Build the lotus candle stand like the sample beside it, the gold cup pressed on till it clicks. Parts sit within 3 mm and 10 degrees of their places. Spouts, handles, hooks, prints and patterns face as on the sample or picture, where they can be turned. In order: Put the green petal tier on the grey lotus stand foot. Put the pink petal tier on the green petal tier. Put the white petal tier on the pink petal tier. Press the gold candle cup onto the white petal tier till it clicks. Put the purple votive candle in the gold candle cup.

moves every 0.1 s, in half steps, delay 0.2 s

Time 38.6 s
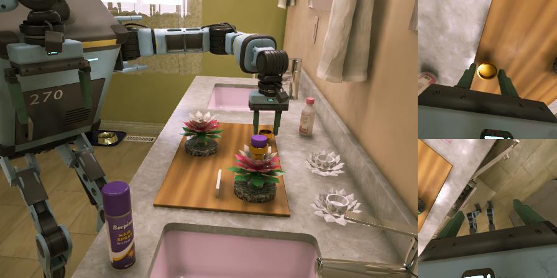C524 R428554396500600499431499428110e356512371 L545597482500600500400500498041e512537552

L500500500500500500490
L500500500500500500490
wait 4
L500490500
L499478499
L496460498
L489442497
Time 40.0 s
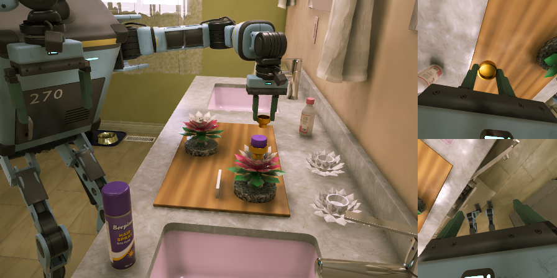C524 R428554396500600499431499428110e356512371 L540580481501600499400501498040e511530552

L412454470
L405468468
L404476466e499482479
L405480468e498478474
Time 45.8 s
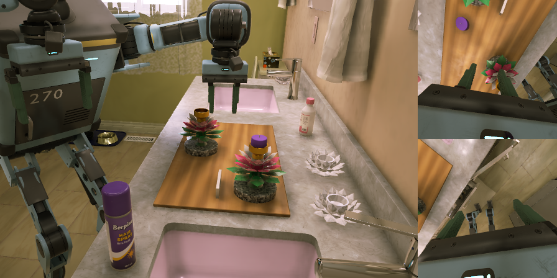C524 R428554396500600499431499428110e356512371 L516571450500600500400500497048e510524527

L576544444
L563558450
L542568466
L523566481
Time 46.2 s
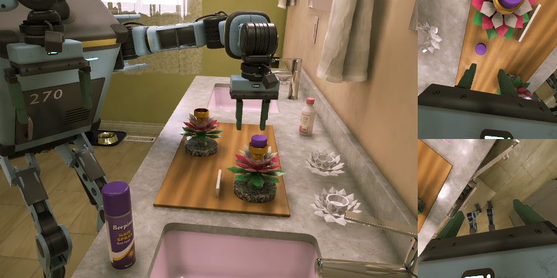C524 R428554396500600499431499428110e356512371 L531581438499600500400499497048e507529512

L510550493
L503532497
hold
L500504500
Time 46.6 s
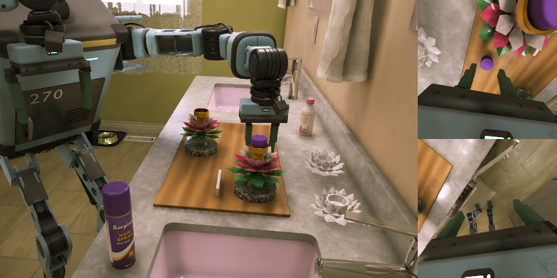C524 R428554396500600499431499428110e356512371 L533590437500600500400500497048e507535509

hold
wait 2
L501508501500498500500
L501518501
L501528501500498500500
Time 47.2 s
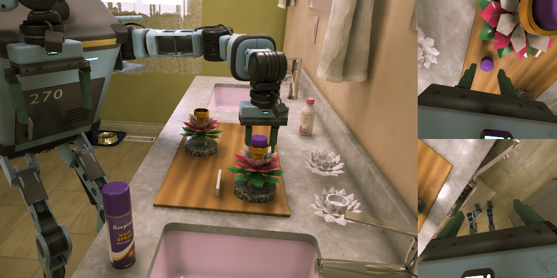C524 R428554396500600499431499428110e356512371 L533592437500600500400500496048e507535509

L500532500e500508497
L500528500
L499520499
hold
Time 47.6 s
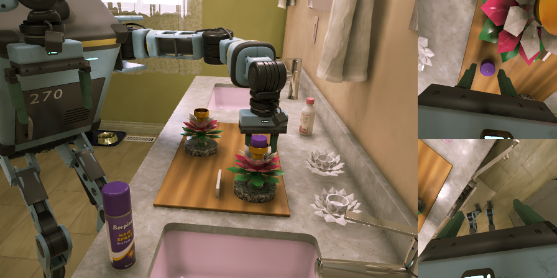C524 R428554396500600499431499428110e356512371 L533598437500600500400500495048e507537509

hold
hold
L500500500500500500481
hold
hold
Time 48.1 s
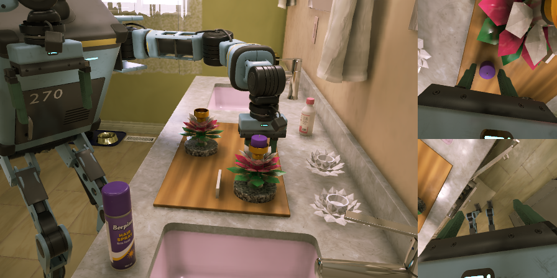C524 R428554396500600499431499428110e356512371 L533598437500600500400500495046e507538509

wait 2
L500500500500500500497
L500500500500500500497
L500500500500500500497
L500500500500500500497
L500494500500500500497
L500484500500500500497
L497464503500500500497
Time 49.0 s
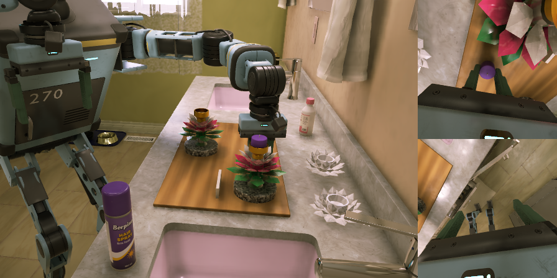C524 R428554396500600499431499428110e356512371 L533598437500600500400500495032e507538509

L493442507500500500497
L480424516500500500497
L462416530e511452544
L444420546500500500497e512450560
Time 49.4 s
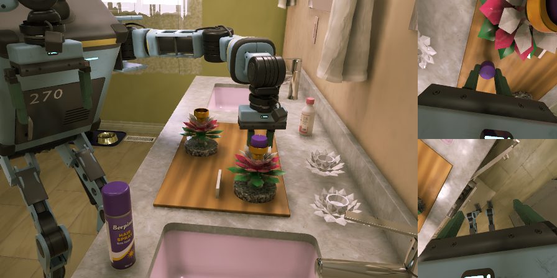C524 R428554396500600499431499428110e356512371 L532589438500600500400500495032e508533512

L428432555500500500497
L420444561
L417452563
L418456565e503478562
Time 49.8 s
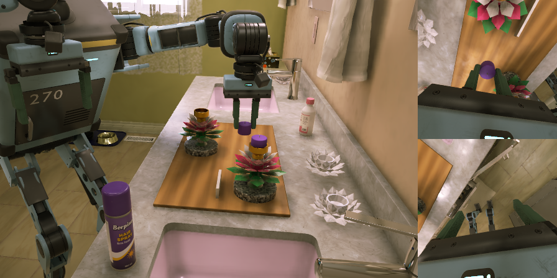C524 R428554396500600499431499428110e356512371 L517572449501600499400501496032e510524526

L421458562e499476552
L431470552e498482545
L446492542
L465508527
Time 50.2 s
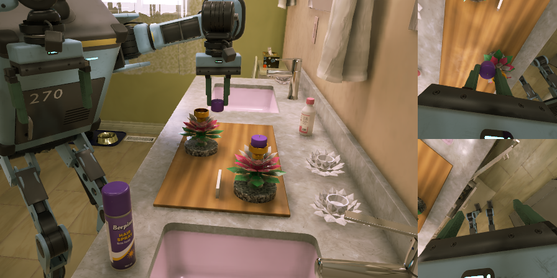C524 R427554396500600499431499428110e356512371 L500564462502600499400502496032e510520538

L482520513
L493520504
hold
hold
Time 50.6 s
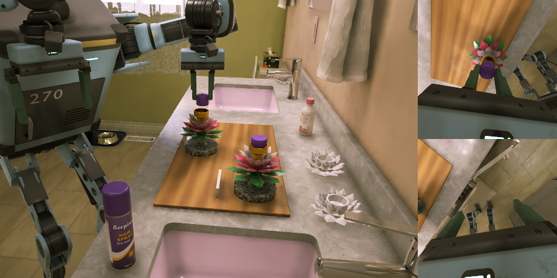C524 R428554396500600499431499428110e356512371 L495567466501600500400501496032e511521541

hold
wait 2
L500506497499500501500
L500512497
L500516500
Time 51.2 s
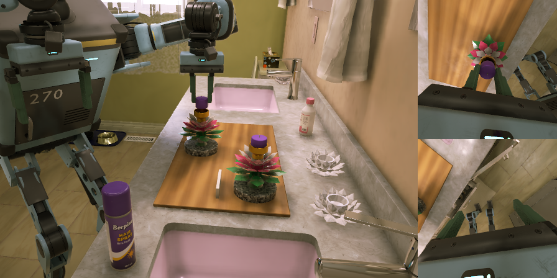C524 R428554396500600499431499428110e356512371 L495567466500600499400500496032e511521541

L500518500
L500516500
L500514500
L500508500
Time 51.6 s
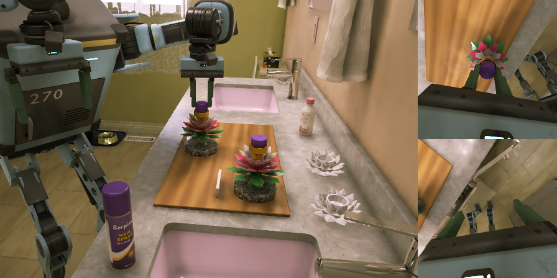C524 R428554396500600499431499428110e356512371 L495571466500600499400500496032e511523541

hold
hold
L500502500500500500511
hold
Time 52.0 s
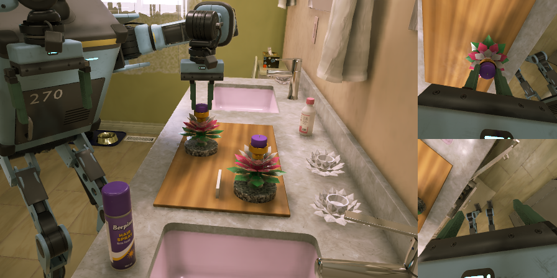C524 R428554396500600499431499428110e356512371 L495572466500600499400500496035e511524541

L500500500
hold
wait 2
L500490500
L500478503
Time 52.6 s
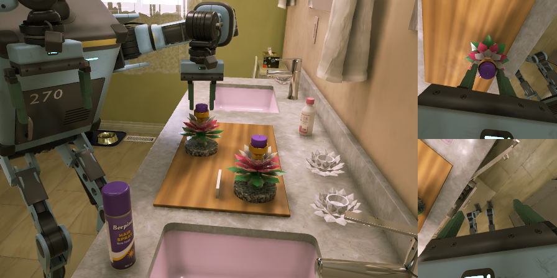C524 R428554396500600499431499428110e356512371 L495572466500600499400500496043e511524541

L502460511
L508448523500500500540e493476522
L515448549500500500540
L524458573500500500540
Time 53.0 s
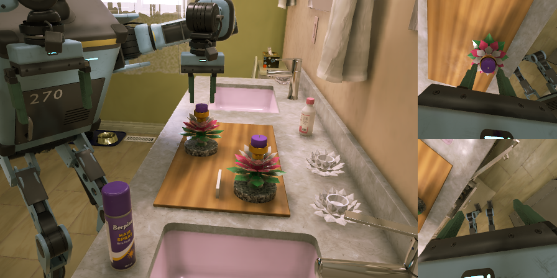C524 R428554396500600499431499428110e356512371 L496563469500600499400500496059e510520543

L530474592501498501540
L532486596501500501529
L526494585
L520494569
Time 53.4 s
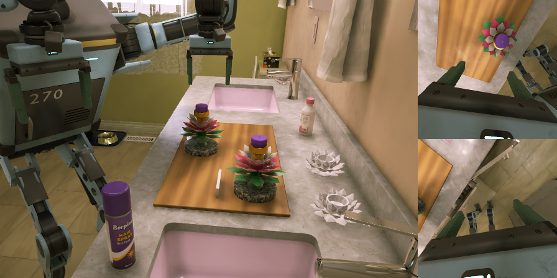C524 R428554396500600499431499428110e356512371 L503558489500600499400500496110e508522561

L514496547
L509498527e490502528
L505500512
hold
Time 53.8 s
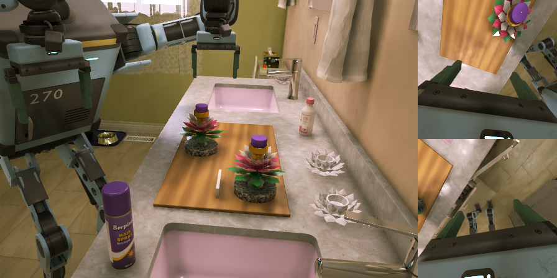C524 R428554396500600499431499428110e356512371 L505557497500600499400500496110e505525571

L500500500
hold
hold
hold
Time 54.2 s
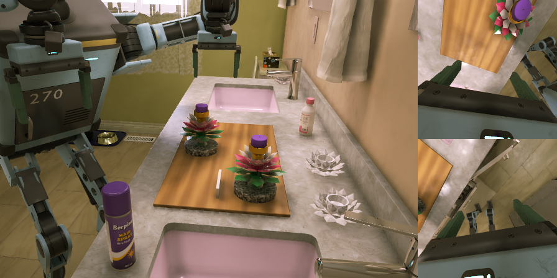C524 R428554396500600499431499428110e356512371 L505557498500600499400500496110e505525571

hold
hold
hold
hold
